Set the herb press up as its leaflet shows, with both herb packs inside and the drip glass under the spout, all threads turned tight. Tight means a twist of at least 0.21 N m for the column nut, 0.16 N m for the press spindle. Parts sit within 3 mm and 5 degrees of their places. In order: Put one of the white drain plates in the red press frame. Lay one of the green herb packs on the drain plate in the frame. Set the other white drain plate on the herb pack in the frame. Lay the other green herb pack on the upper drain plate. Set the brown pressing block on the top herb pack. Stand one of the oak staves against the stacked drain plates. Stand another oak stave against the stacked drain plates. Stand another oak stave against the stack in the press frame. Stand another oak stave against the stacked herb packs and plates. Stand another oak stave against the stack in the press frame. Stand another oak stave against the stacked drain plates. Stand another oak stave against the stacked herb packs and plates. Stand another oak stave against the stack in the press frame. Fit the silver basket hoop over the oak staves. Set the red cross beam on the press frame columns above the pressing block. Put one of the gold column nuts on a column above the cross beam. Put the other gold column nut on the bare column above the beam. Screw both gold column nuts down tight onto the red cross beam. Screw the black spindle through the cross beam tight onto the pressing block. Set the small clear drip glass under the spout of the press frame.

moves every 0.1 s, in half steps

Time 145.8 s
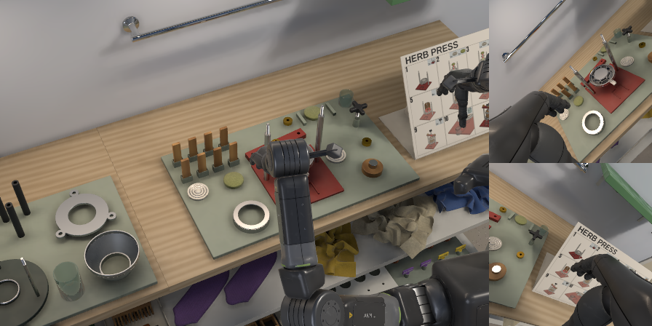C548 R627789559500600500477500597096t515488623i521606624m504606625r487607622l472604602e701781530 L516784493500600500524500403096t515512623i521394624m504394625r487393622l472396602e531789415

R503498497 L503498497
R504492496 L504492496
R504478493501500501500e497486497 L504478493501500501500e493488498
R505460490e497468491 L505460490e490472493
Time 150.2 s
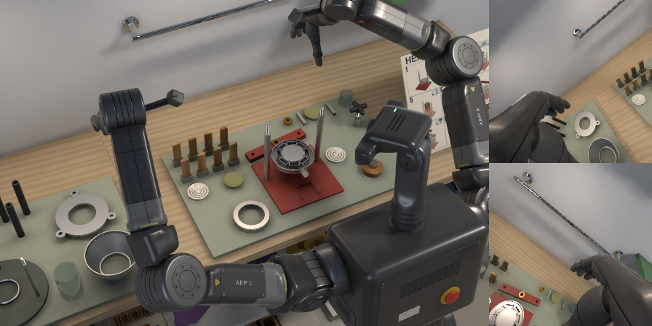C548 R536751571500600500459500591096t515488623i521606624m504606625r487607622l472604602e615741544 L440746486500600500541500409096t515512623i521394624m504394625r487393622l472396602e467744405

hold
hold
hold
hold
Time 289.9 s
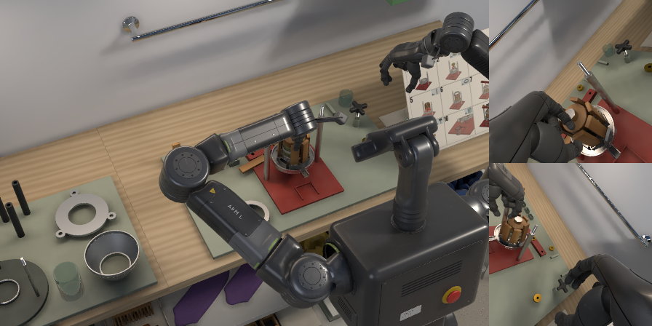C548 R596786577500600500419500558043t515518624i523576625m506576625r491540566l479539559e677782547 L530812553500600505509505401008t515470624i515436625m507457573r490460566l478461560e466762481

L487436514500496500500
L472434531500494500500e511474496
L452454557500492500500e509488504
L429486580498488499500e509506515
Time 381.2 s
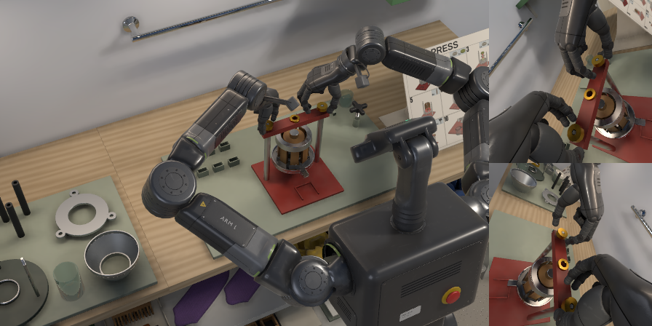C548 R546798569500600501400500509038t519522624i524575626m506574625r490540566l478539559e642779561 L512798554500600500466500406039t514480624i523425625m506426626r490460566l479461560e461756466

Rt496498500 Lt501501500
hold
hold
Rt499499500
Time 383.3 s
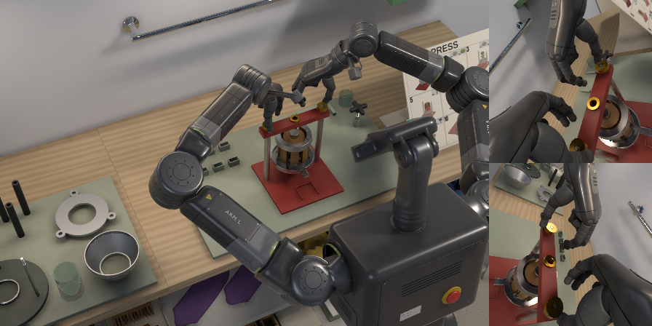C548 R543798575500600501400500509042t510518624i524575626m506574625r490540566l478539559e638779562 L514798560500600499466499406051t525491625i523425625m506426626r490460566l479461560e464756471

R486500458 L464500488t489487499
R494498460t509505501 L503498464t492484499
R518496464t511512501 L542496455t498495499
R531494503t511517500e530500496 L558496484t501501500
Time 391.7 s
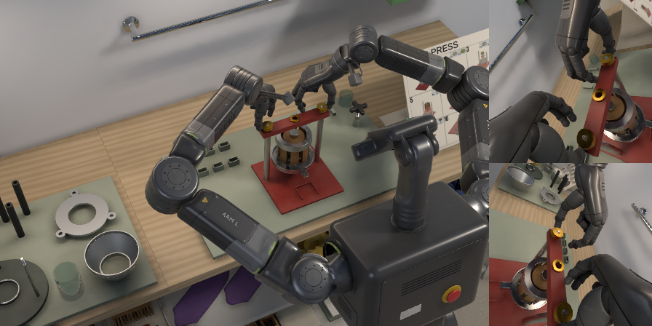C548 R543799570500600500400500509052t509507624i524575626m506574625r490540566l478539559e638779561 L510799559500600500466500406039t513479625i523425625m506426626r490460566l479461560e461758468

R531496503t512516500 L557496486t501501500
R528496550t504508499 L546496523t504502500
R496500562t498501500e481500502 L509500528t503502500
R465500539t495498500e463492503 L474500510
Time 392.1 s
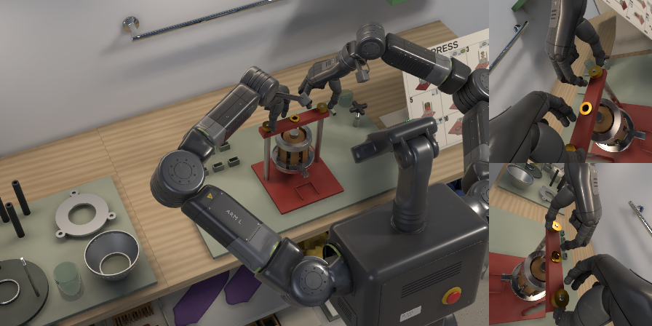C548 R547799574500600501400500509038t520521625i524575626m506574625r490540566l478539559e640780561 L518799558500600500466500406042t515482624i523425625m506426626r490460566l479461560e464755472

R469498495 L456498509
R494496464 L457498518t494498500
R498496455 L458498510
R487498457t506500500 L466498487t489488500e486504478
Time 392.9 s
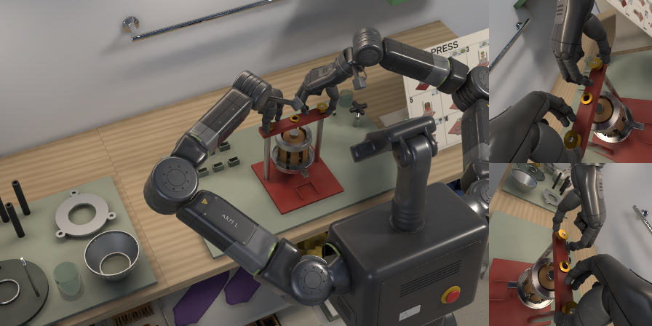C548 R545799568500600501400500508040t518519624i524575626m506574625r490540566l478539559e641779561 L515799555500600500466500406038t513478624i523425625m506426626r490460566l479461560e462755468

R495502559t498501500 L509500528e514500526
R465502539t495499500 L474502513
R470498497t496498500 L456498509
R495496467 L456498519t494498500
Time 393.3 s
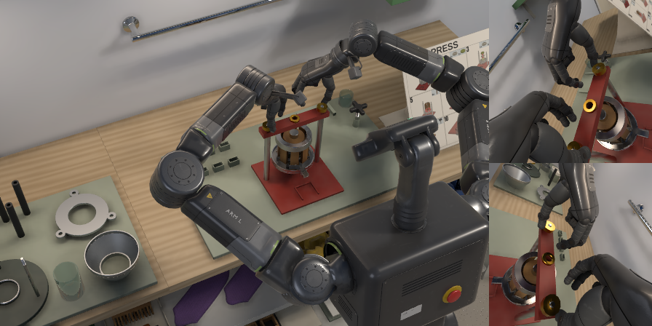C548 R542799577500600500400500509039t514520624i524575626m506574625r490540566l478539559e637779562 L515799559500600499466500406044t525484625i523425625m506426626r490460566l479461560e463756471

R498496455 L456498509
R487496457 L462498487t489489500
R495496458t509504501 L487498466t488483499
R518496464t512511501 L515500456t496493499e491494476
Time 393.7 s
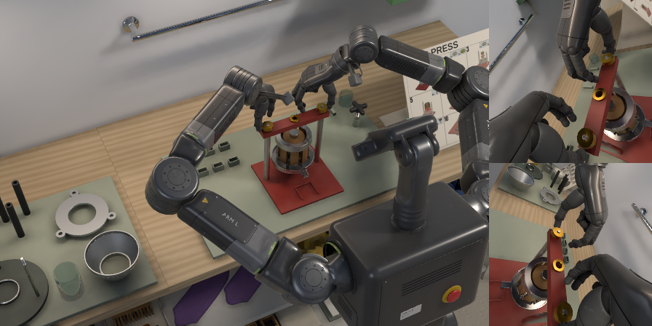C548 R543799570500600500400500509052t508507624i524575626m506574625r490540566l478539559e638779561 L509799559500600500466500406040t514480625i523425625m506426626r490460566l479461560e461758468

R531496503t512516500 L522498466t500499500e500488487
R529496548t505510499 Lt503503500
R495500559t498501500
R465500539t495498500
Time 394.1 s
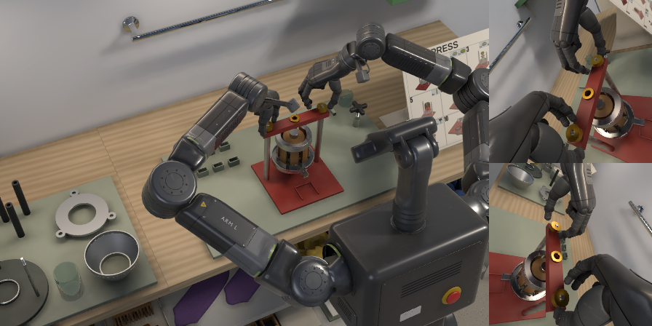C548 R546799575500600500400500509037t519522624i524575626m506574625r490540566l478539559e641780561 L512799555500600500466500406040t514480624i523425625m506426626r490460566l479461560e461757466

R470500497
R497496468e505490498 L500496496
R501494454
R490496454t505499500
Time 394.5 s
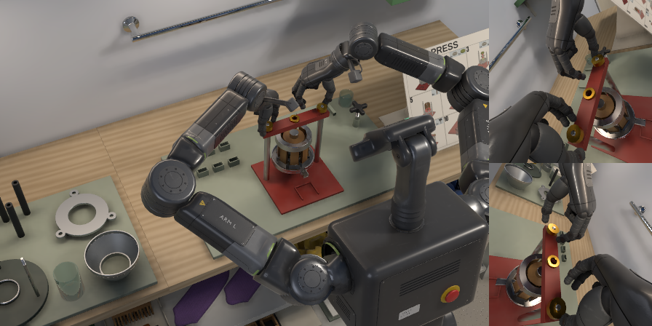C548 R543799574500600501400500509042t507517624i524575626m506574625r490540566l478539559e639779561 L512799555500600500466500406041t514481624i523425625m506426626r490460566l479461560e461756466

R498496455t510502500
R517496462t513508500
R530496492t512514500
R531500523t504507500
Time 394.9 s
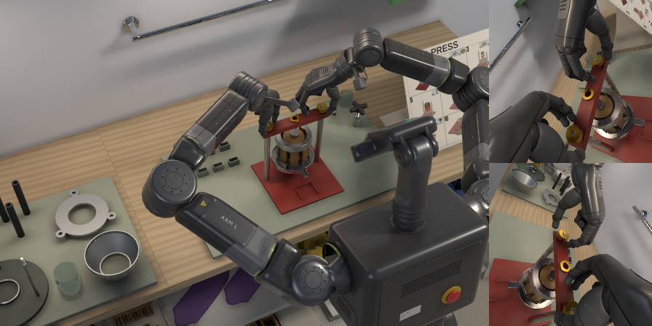C548 R545799568500600501400500508040t517519624i524575626m506574625r490540566l478539559e642779561 L512799554500600500466500406041t514481624i523425625m506426626r490460566l479461560e461756466

R522502528t499501500
Rt497498500
Rt497498500
Rt498499500
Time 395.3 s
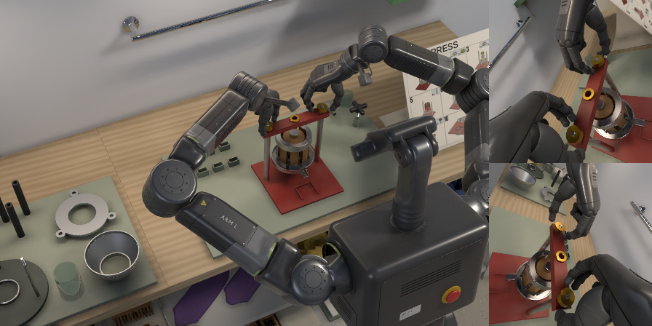C548 R548799572500600500400500509040t516520624i524575626m506574625r490540566l478539559e643780561 L512799555500600500466500406041t514481624i523425625m506426626r490460566l479461560e461757466

hold
R501498498
L501498498500502500500t501497500i500502500m500503500
L501498498500508500500t501492500i500508500m500509500
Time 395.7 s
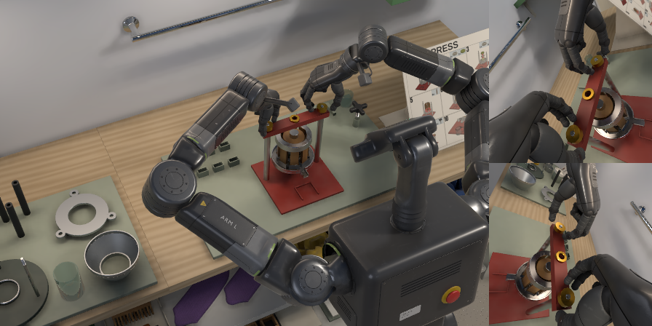C548 R548799572500600500400500509040t515520624i524575626m506574625r490540566l478539559e643780561 L512799555500600500465500406040t515480624i523426625m506426626r490460566l479461560e461757466

L501498498500516500500t500488500i500511500m500512500
L499498497500522500500t500489500i500511500m500513500
L499498497500522500500t500491500i500507500m500503499
L499498497500516500500t501486496i499506498m500507496r500500499l500500499
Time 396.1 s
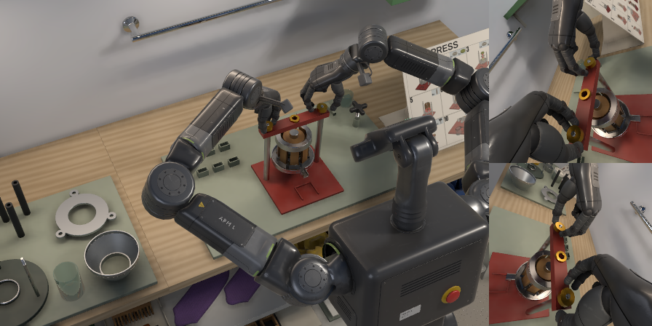C548 R548799572500600500400500509040t515520624i524575626m506574625r490540566l478539559e643780561 L512799555500600500453500412022t515471625i524435626m506435626r490460566l479461560e460759467

Lt503470487i498514494m499515492r500500497l500500497
Lt505460478i497521491m499521489l501500497
Lr500500497
Lt505460479i496524491m498524489r500500497l501499498
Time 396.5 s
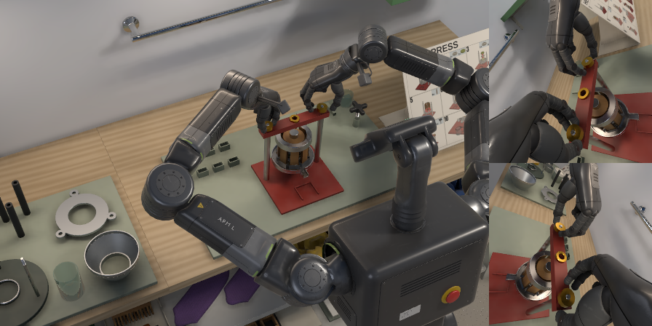C548 R548799572500600500400500509040t515520624i524575626m506574625r490540566l478539559e643780561 L512799555500600500451500413018t516469623i526435625m508436625r490460563l479461557e459760468

Ll501500498
Li494523491r500500497l500500498
Lt505459479i493521492r500500497l500500498
Lt506461480i493519492m494522489l500500498
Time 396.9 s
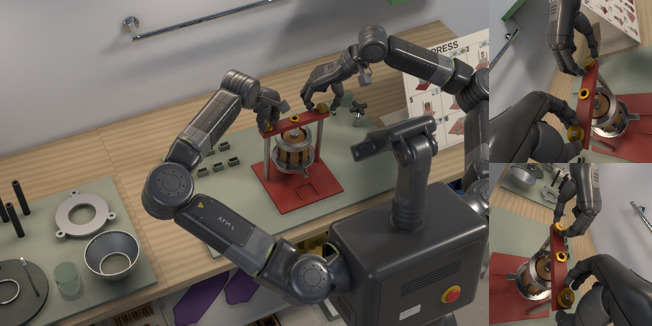C548 R548799572500600500400500509040t515520624i524575626m506574625r490540566l478539559e644780561 L512799555500600500451500413019t515470624i526436625m511436626r490460559l479460554e459760467

Lt506463482i495519493r500499497l500499498
Lt506464483m494521490l500499498
L502498495500504500500t506464483i496519493
L502498495500512500500t506465484r499499499l500499499
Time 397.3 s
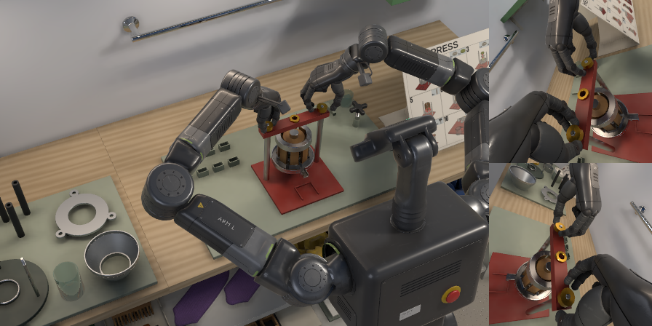C548 R548799571500600500400500509040t515520624i524575626m506574625r490540566l478539559e644780561 L512799555500600500450500414019t515470624i524436625m506436626r490459557l479459552e459760468

L501498498500518500500
L501498498500520500500t507464483i497520492r500499499
L499498497500520500500t506463482r500498499
L499498497500520500500
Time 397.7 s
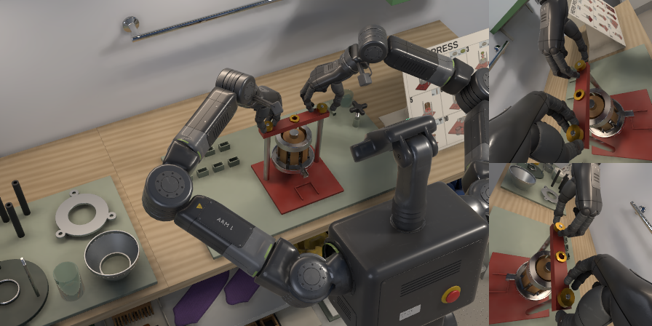C548 R548799572500600500400500509040t515520624i524575626m506574625r490540566l478539559e643780561 L512799555500600500439501421018t517469624i524436625m506437625r490457556l478459551e459763469

L501498498500520500500
L502498496500520500500t503462481i497521491
L502498496500522500500t502465484i497519493m500517492
L502498496500522500500t502462481i496521492m500519491e505506513
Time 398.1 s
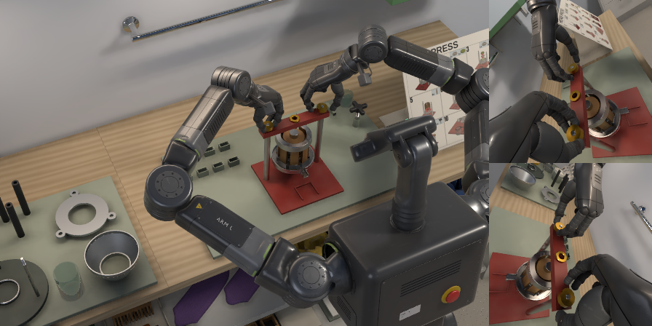C548 R548799572500600500400500509040t515520624i524575626m506574625r490540566l478539559e643780561 L512799555500600501428501431018t519469624i525436625m506438625r490457556l478459551e459765471

L500496496499520502500t501462481
L500496496499520502500
L501498494500522500500
L502498495500522500500t499463482
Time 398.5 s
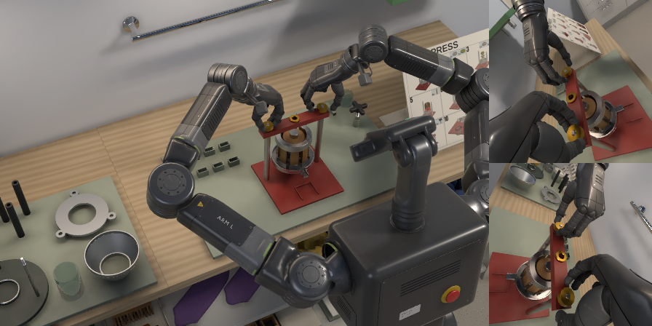C548 R548799572500600500400500509040t515520624i524575626m506574625r490540566l478539559e643780561 L512799555500600501419501441018t520469624i524435625m507438625r490457556l478459551e460767473

L501498494500522500500
L501498494500522500500t497463482m498518491
L501498494498518499500
L501498494497514501500
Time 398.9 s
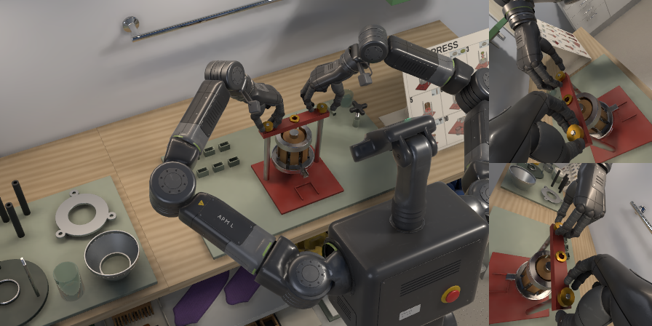C548 R548799572500600500400500509040t515520624i524575626m506574625r490540566l478539559e644780561 L512799555501600500413501451018t520469624i524435625m506438625r490457556l478459551e461769476

L500498496499510502500
L500498496500508500500
L500498496500508500500t496463482
L500498496500508500500
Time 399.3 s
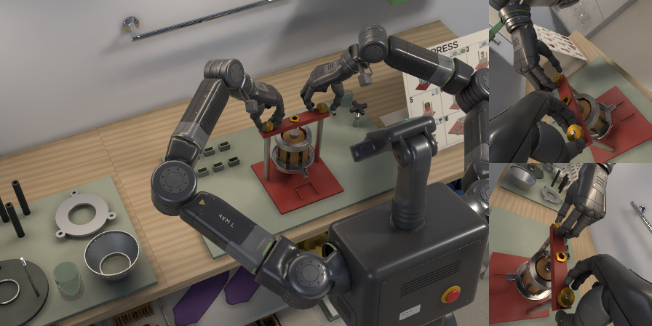C548 R548799572500600500400500509040t515520624i524575626m506574625r490540566l478539559e643780561 L512799555500600500410501456018t520469624i524435625m506438625r490457556l478459551e461769477

L500498496500508500500
L500498496500508500500
L500498496499508502500t495463482
L500498496499508502500
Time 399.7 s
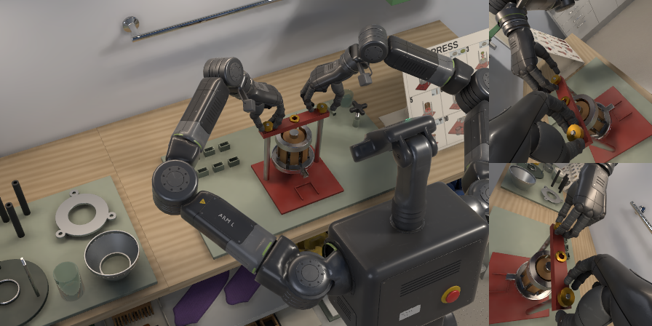C548 R548799572500600500400500509040t515520624i524575626m506574625r490540566l478539559e643780561 L512799555500600500408500460018t520469624i524435625m505438625r490457556l478459551e462770478

L500498496500508500500
L500498496500508500500t494463482
L500498496500508500500e506496507
L500496496499508502500
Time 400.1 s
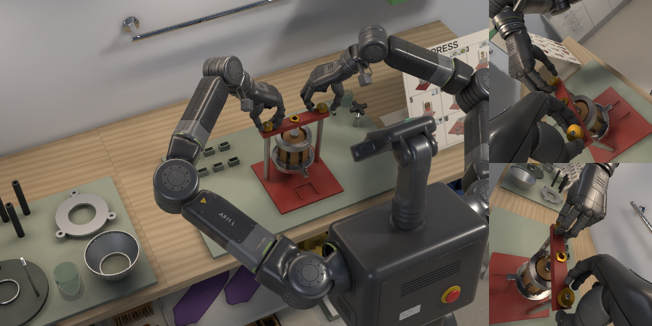C548 R548799572500600500400500509040t515520624i524575626m506574625r490540566l478539559e643780561 L512799555501600500407501464018t519469624i524435625m505438625r490457556l478459551e462770479

L499498497500498500500
Lt493463482
hold
hold
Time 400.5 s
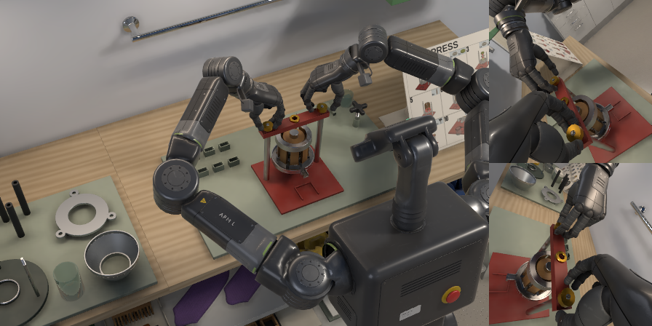C548 R548799571500600500400500509040t515520624i524575626m506574625r490540566l478539559e644780561 L512799555501600500407501462018t516469624i524435625m505438625r490457556l478459551e462769479

L501498498
R501498498500508500500t500505500i500493500m500494500 L501498498500496500500t496480493i499511496m500509496
R499498497500522500500t500511500i500488500m500489500 L499498497499488502500t501500500i500500501m500501500
R499498497500532500500t500511500i500486500m500488500 L500498496501482503500t500501500i500499500m500499500
R500498496500536500500t500510500i500493499 L500498496501478503500t500501500i499499500m500499500
